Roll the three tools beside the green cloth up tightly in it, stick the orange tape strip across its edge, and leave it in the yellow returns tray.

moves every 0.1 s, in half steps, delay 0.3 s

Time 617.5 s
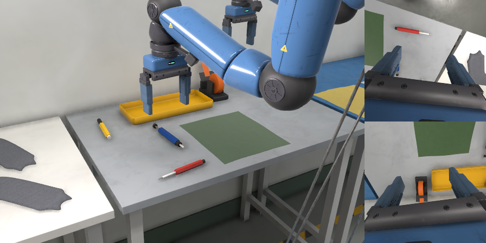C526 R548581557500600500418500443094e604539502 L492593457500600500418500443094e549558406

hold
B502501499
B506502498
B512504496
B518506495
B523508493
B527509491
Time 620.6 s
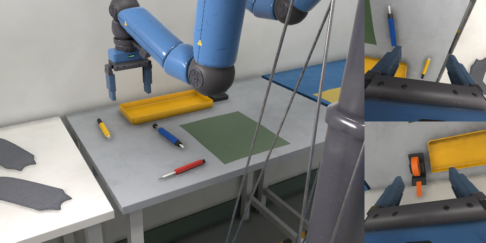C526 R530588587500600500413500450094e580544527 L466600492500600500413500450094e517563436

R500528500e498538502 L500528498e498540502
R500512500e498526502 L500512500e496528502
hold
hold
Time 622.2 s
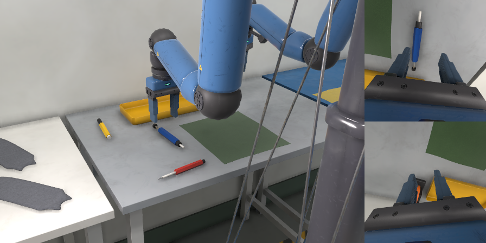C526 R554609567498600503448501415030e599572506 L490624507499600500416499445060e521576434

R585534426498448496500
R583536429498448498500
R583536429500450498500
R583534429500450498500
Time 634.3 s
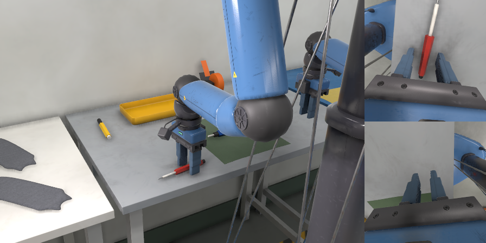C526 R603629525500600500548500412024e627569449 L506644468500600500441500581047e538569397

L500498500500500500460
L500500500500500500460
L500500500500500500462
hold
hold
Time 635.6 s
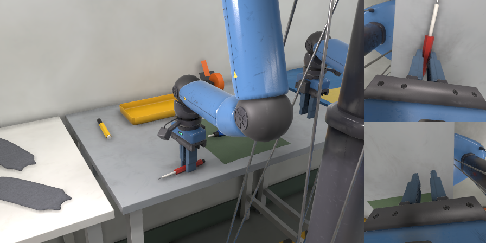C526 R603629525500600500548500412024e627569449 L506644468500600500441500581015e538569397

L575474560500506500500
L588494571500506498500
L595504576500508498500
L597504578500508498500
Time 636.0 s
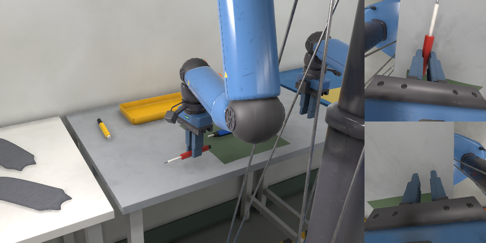C526 R603629525500600500548500412024e627569449 L512633473500600500443499582015e532569396

L597502578500506498500
L597502576500506498500
L595504574500508500500
L586508569500506500500
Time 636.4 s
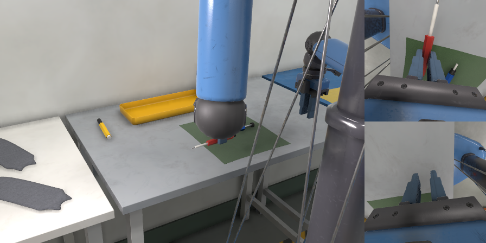C526 R603629525500600500548500412024e627569449 L532632490500600500447500585015e520574410

L558524548500504498500
L529542525
L511546509
L502538502
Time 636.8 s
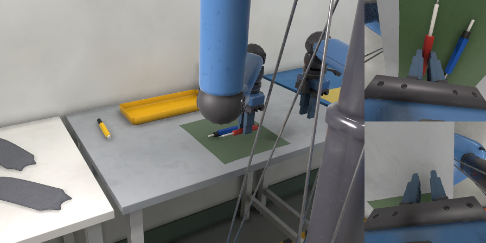C526 R603629525500600500548500412024e627569449 L552634506499600500451500587015e523576431

L498522500
L500508500
hold
hold
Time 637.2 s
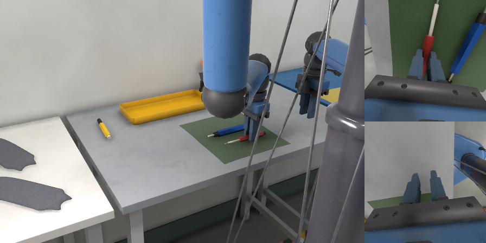C526 R603629525500600500548500412024e627569449 L556643509500600500452500588015e525576436

L498498500500500500510
L498498500500500500508
hold
hold
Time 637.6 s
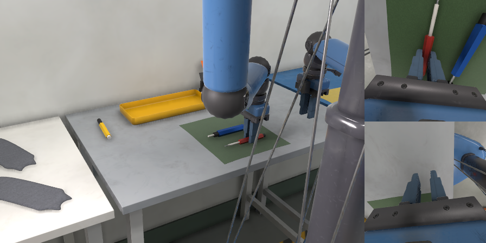C526 R603629525500600500548500412024e627569449 L556644509500600500452500588015e525576436

hold
hold
L500496500
L500474500
L496452498
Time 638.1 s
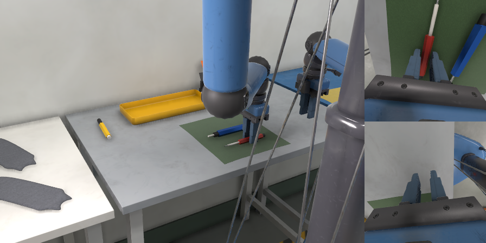C526 R603629525500600500548500412024e627569449 L556643509500600500452500588023e525576436

L478442502500492500500
L452446505500482500500
L418468509500470500500
L393488512500460500500
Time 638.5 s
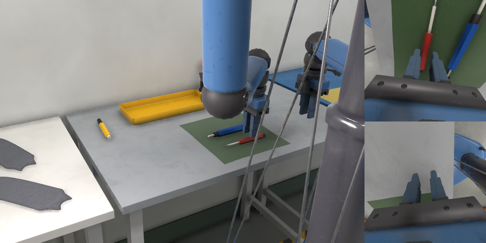C526 R603629525500600500548500412024e627569449 L555636509500600500451500587023e525576435

L383496513500456500500
L381496515500456502500
L381498515498456502500
L381498513498456502500
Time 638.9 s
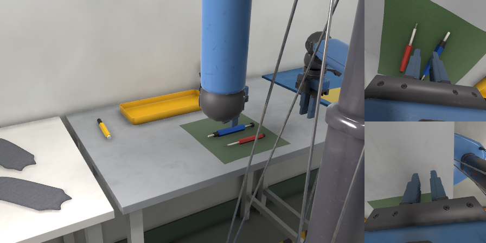C526 R603629525500600500548500412024e627569449 L535630511501600500431500573023e523576432

L381496515500456502500
L381496515500456502500
L381496515500456502500
L381498515500456502500
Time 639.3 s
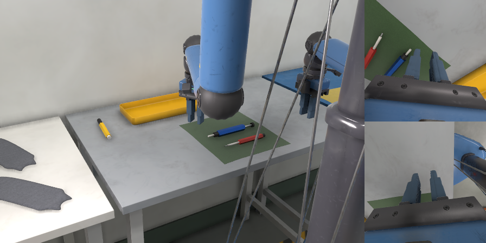C526 R603629525500600500548500412024e627569449 L509629514501600500411501546023e522576435

L381498515500456502500
L381496515500456502500
L381496515500456502500
L381496515500456502500
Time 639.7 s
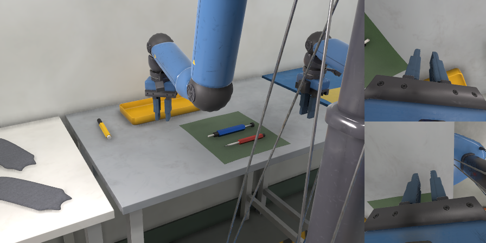C526 R603629525500600500548500412024e627569449 L483629517501600500401501514023e517575443

L383496515500456502500
L391494514500460500500
L415496509500468500500
L440496506500478502500
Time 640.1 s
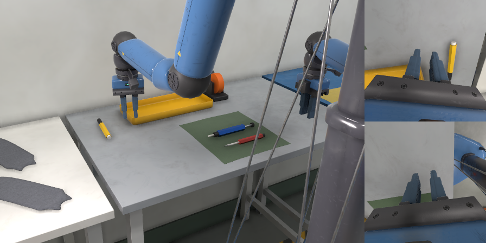C526 R603629525500600500548500412024e627569449 L457628519500600500402500480023e506572454

L470498503500488502500
hold
hold
hold
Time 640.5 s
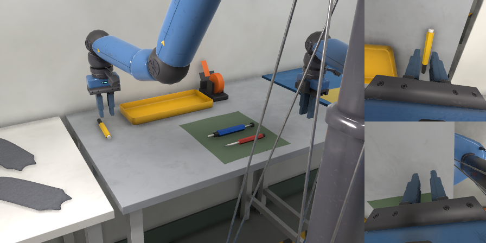C526 R603629525500600500548500412024e627569449 L440627521500600500408501460023e494566462

hold
hold
L495522507500498500523
L489544511
L489554511500498500500
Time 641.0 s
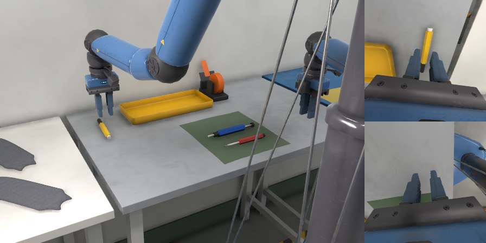C526 R603629525500600500548500412024e627569449 L440627521500600500409500459023e494566462

L493556507500498500500
L496550504
L500538500
L500520500
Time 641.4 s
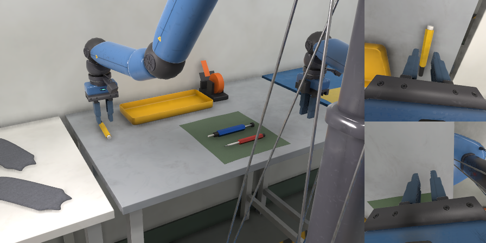C526 R603629525500600500548500412024e627569449 L438635523500600500409500458035e491563465

hold
hold
hold
hold
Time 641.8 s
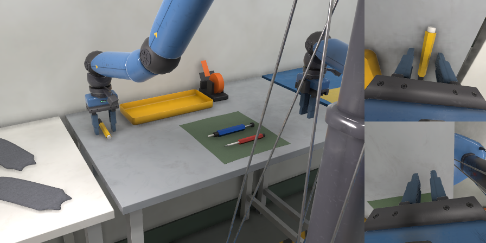C526 R603629525500600500548500412024e627569449 L438644523500600500410500457046e489562467

L500500500500498500460
L502500500500498500460
L502498500500500500460
hold
L500500500500500500467
hold
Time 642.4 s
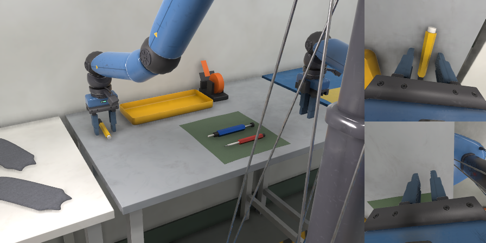C526 R603629525500600500548500412024e627569449 L438644523500600500410500457046e489562467

hold
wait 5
L500474500
L504448500500502500500
L534444496500516500500
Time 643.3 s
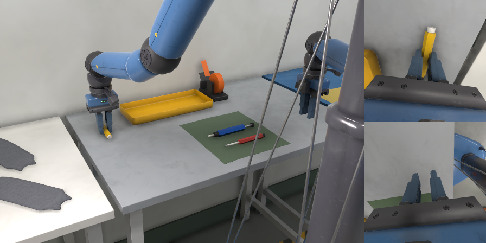C526 R603629525500600500548500412024e627569449 L438644523500600500410500457017e489562467

L572454492500530500500
L599474487500540500500
L617492487498548500500
L623500487498550500500
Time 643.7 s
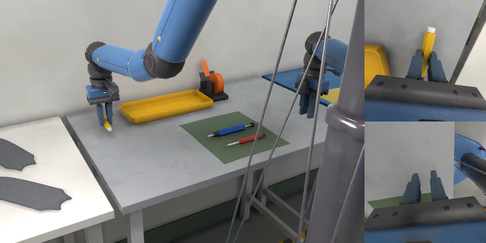C526 R603629525500600500548500412024e627569449 L441635523500600501408500462017e493565464

L623502487500550498500
L621504487500552498500
L623502487500552498500
L623502487500550498500
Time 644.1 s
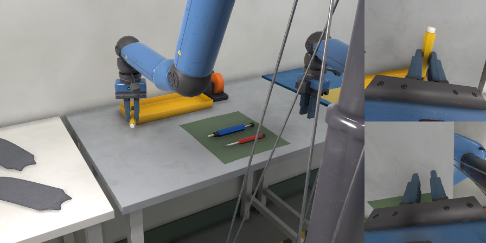C526 R603629525500600500548500412024e627569449 L465632521499600500400499494017e508572453

L623502487500550500500
L623502487500552500500
L623502487500552498500
L623502487500550498500
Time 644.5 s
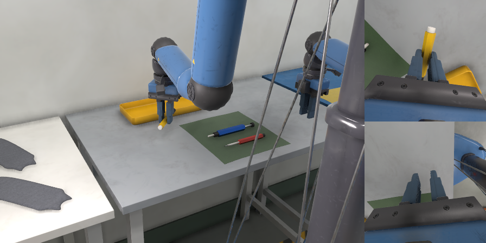C526 R603629525500600500548500412024e627569449 L492632518500600500405500533017e519575443

L621502487500550498500
L619504487500550498500
L611508488500546498500
L578526492500532498500
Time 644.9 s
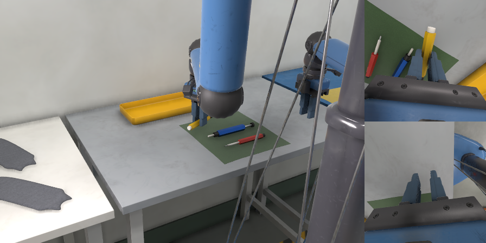C526 R603629525500600500548500412024e627569449 L519632515499600500425499566017e523576435

L540542498500516498500
L516546500500506498500
L504540502
L500524500
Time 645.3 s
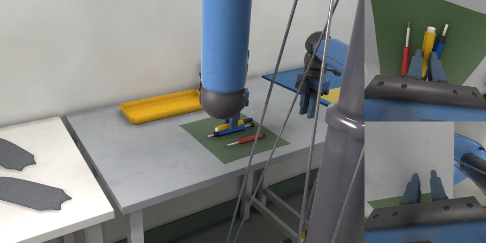C526 R603629525500600500548500412024e627569449 L542637513499600500451500587017e524576435

hold
hold
hold
hold
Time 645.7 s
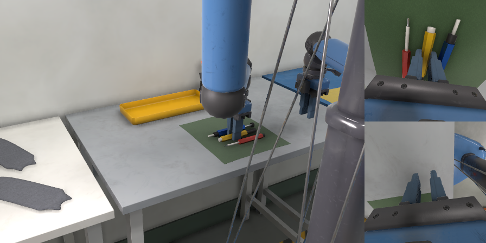C526 R603629525500600500548500412024e627569449 L543644513500600500452500588017e524576436

hold
R482504484 L500500500500500500510
R460508468 L500500500500500500508
R442510452
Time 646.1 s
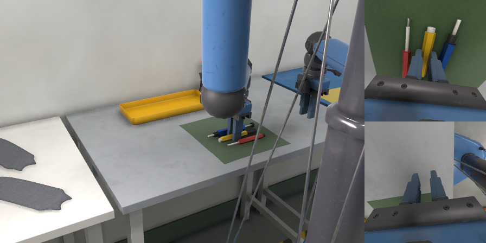C526 R603629525500600500548500412024e627569449 L543644513500600500452500588017e524576436

R431512441 L500498500
R427514438 L500478502
R425514438 L500454500
R434512447 L497452470
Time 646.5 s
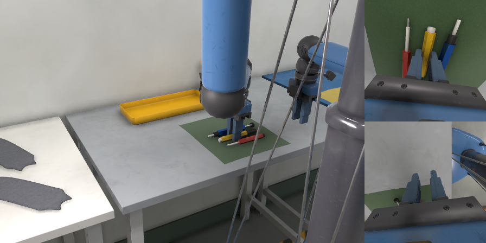C526 R594631517500600500548500412024e637567450 L543644513500600500452500588025e524576436

R449508459 L492466428
R471504473 L487484399
R489500487 L485496385
L489502399
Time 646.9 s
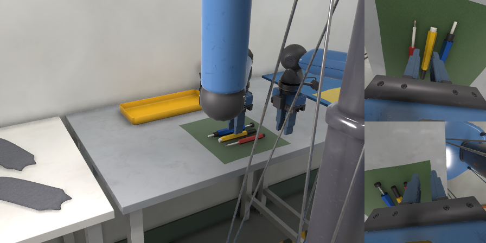C526 R579634505500600500548500412024e649568465 L543635509500600500452500588025e523576433

L492502424
L495502458
hold
hold
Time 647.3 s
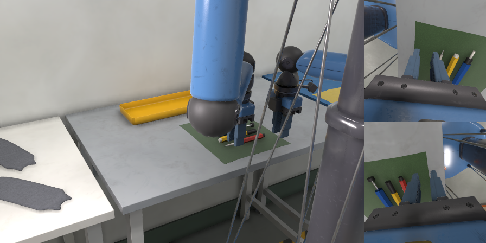C526 R577634502500600500548500412024e649569469 L540634486500600501452500588025e517574412

L500500500
hold
hold
L500500498
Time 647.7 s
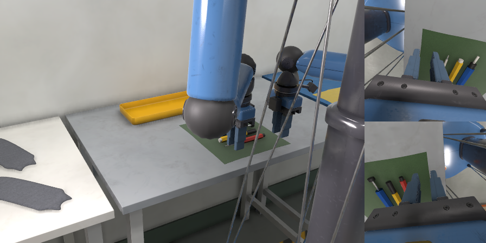C526 R577634502500600500548500412024e649569469 L540634483500600500452500588025e515573407

L500500498
R500498500
hold
hold
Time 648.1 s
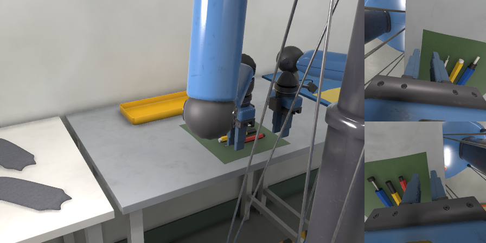C526 R577634502500600500548500412024e649569469 L540634483500600500452500588025e515573407

R500516500 L502514498
R498532500 L502530498
R498536502 L500536500
R500536502 L500536500
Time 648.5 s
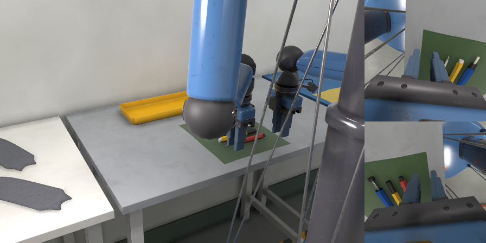C526 R577635502500600500548500412024e649569469 L540635483500600500452500588025e515573407

R500530500 L500530500
R500524500 L500524500
L500512500
R502508500 L500506498
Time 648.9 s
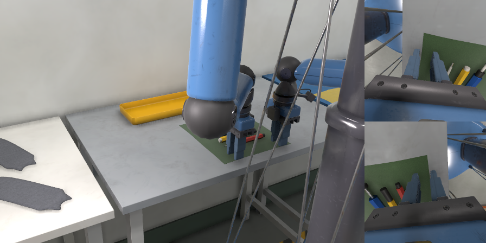C526 R577643502500600500548500412024e648569469 L540643482500600500452500588025e515573407

hold
hold
R502506500498500498476 L500506498498502500475
R502504500 L500504498
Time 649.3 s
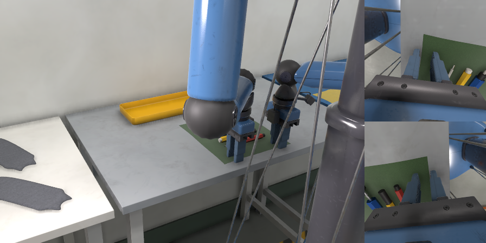C526 R576644502499600501548501412024e648569470 L540644483500600501452499588025e515573407

hold
L500502498
R502502500
hold
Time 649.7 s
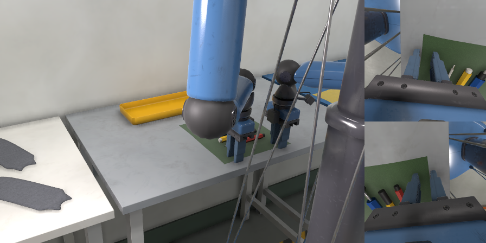C526 R576644502500600500548500412024e648570470 L540644483500600501453499588025e515573407

R502504498
hold
hold
hold
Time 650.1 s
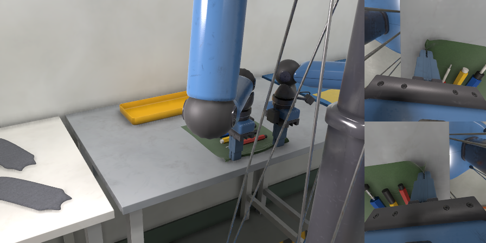C526 R576644502500600500548500412002e648570470 L540644483500600500453500588002e515573407

R499484506 L494486505
R496466515 L488468515
R485460532 L479460532
R477464549 L473464547498498500500
R474474555496502496500 L470472556496498498500
R472482557491500493500 L470482556492500497500
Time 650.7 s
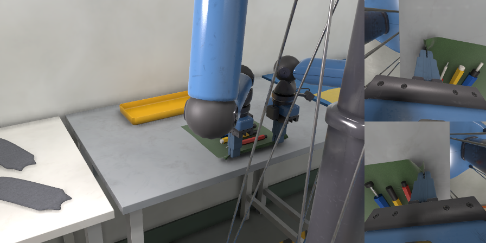C526 R575639505500600499548500412002e645571469 L539640485500600500453500588002e517574409

R472490557489500493500 L470488556487500495500
R472492555489500493500 L470492556487500493500
R472494555487500491500 L470494556487500493500
R472494555487500491500 L470494554487500495500
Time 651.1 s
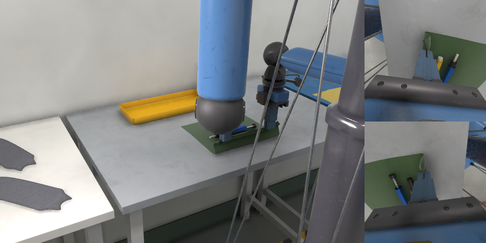C526 R570634515502600496547496412002e634574471 L533634495502600497452504588002e521576418

R475494549489500493500 L473494549487500495500
R480494540491500495500 L476494541489500495500
R488496523496500496500 L486496524494500499500
R497498508
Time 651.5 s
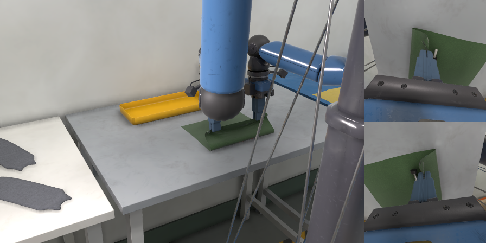C526 R563633527507599486547484413002e618576482 L526633508508599487453515587002e523576435

hold
hold
hold
hold
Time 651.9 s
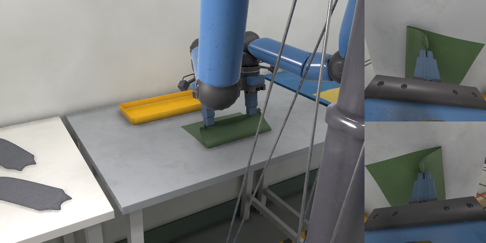C526 R560632534509598482546479414002e612576488 L523632514510598482453521586002e522575444

R502502498500500498522 L500500498500500500522
L500500498
R502500498
hold
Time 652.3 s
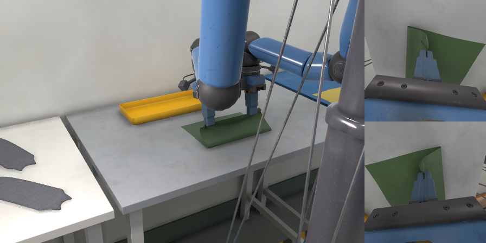C526 R560632533509598482546480414002e612576488 L523632513510598482453521586002e522575444

hold
hold
R498502502502500502500 L498502504502500502500
R493506513509500505500 L494506515509500505500
